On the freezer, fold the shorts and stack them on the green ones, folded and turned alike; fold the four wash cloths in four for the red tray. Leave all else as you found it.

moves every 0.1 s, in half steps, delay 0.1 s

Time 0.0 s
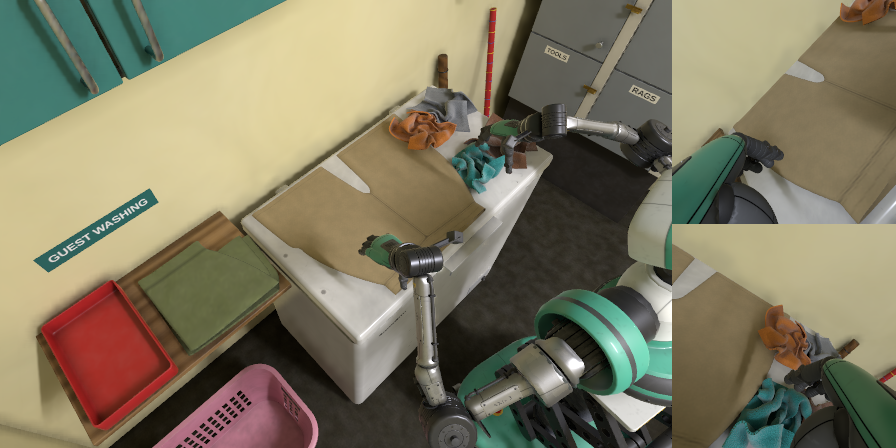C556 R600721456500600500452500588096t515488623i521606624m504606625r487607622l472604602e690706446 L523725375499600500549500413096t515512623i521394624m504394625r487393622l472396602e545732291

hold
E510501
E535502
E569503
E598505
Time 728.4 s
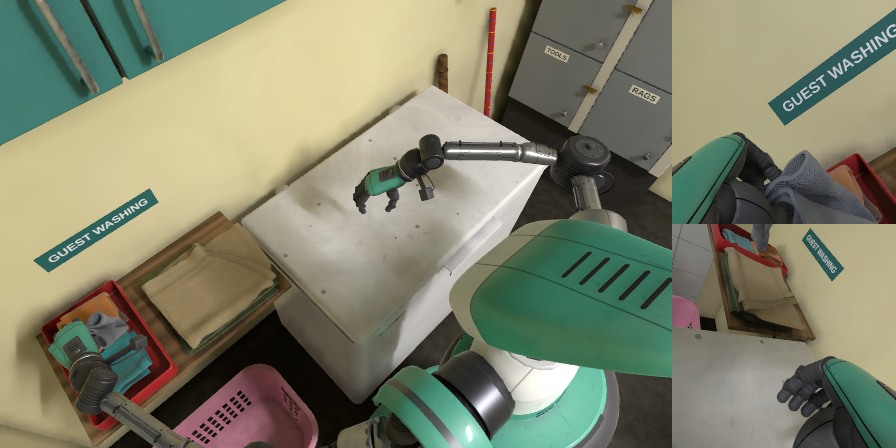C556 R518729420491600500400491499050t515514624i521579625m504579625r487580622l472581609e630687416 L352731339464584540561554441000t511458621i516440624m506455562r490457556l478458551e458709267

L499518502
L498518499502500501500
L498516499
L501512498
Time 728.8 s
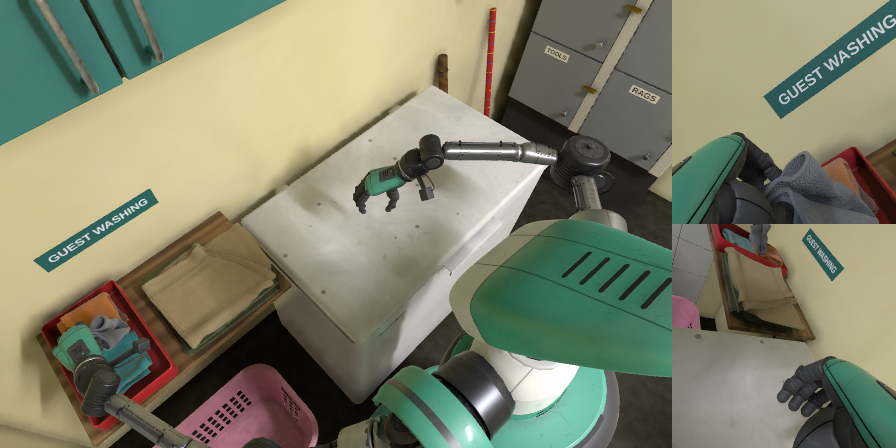C556 R518729420491600500400491499050t515514624i521579625m504579625r487580622l472581609e630687416 L352735339464584541560554442000t511458621i516440624m506455562r490457556l478458551e458711269

L505510494
L509508489500500503500
L510506487
L512506484e506498469
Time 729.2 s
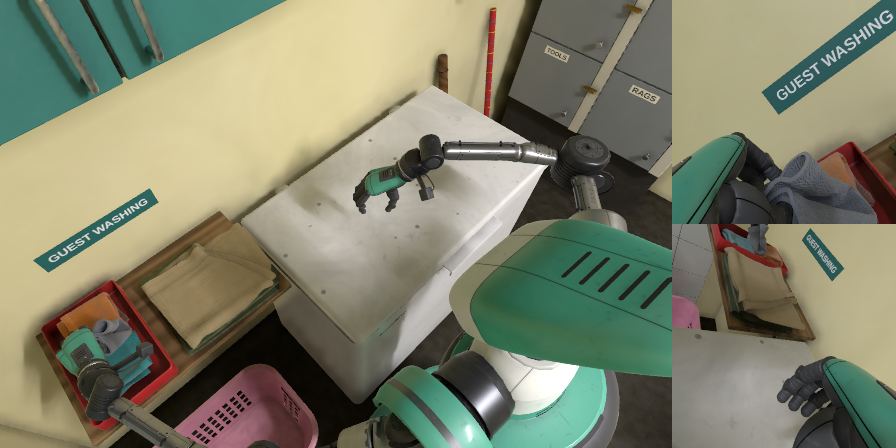C556 R518729420491600500400491499050t515514624i521579625m504579625r487580622l472581609e630687416 L353737338463583541560555442000t511458621i516440624m506455562r490457556l478458551e459712265

L513506483
L513508483
L513508483503500500500
L512508484
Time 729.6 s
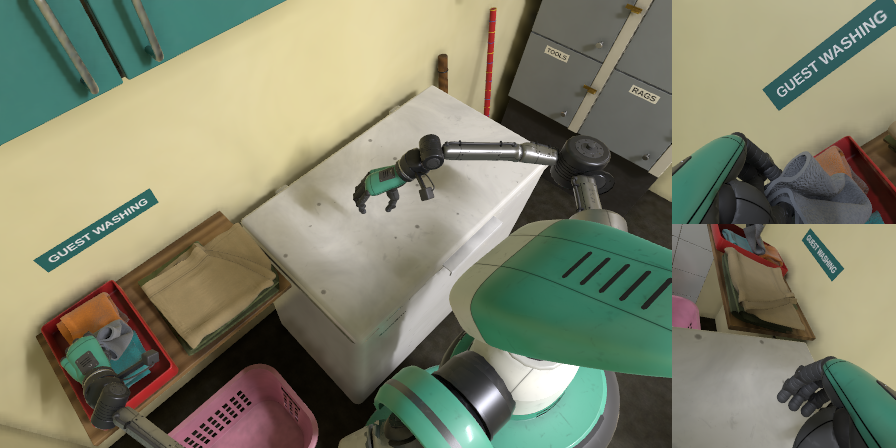C556 R518729420491600500400491499050t515514624i521579625m504579625r487580622l472581609e630687416 L356739334463583541560555442000t511458621i516440625m506455562r490457556l478458551e461712259

L511510486
L511512486
L511512486502500501500
L513514487
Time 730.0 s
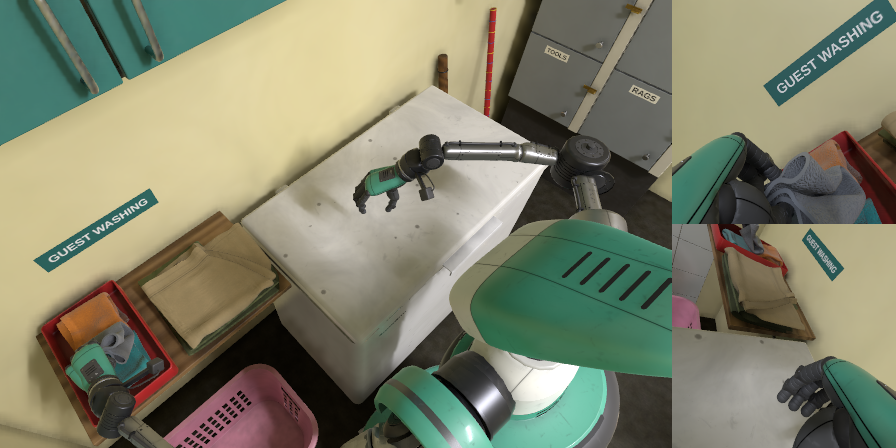C556 R518729420491600500400491499050t515514624i521579625m504579625r487580622l472581609e630687416 L358741331463583542560556443000t511458621i516440625m506455562r490457556l478458551e462713254

L511514486
L511512486
L510510487
L510510487
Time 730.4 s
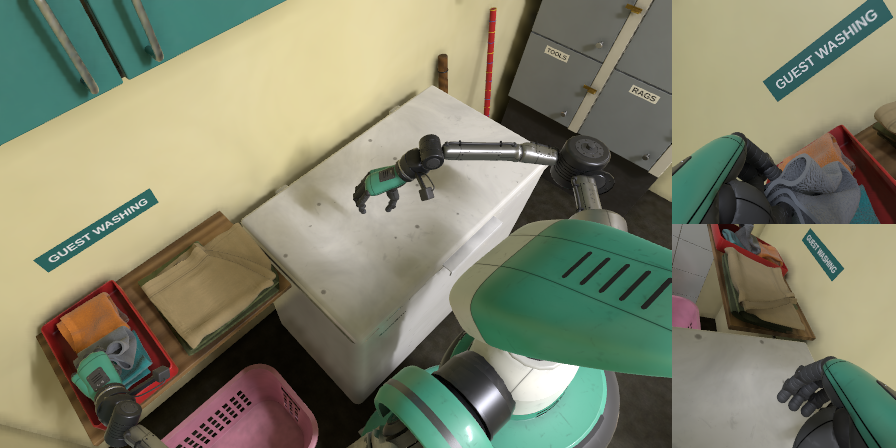C556 R518729420491600500400491499050t515514624i521579625m504579625r487580622l472581609e630687416 L360744329462582543559557443000t511458621i516440625m506455562r490457556l478458551e464713252

L510510487
L509508489
L507506490502500501500
L507506490
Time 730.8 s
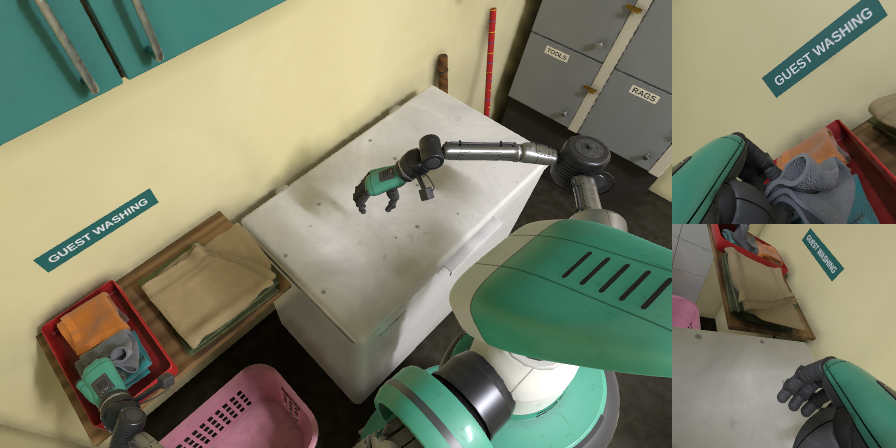C556 R518729420491600500400491499050t515514624i521579625m504579625r487580622l472581609e630687416 L362746326462582543559557443000t511458621i516440625m506455562r490457556l478458551e466714248

L509506492
L505502494
hold
hold
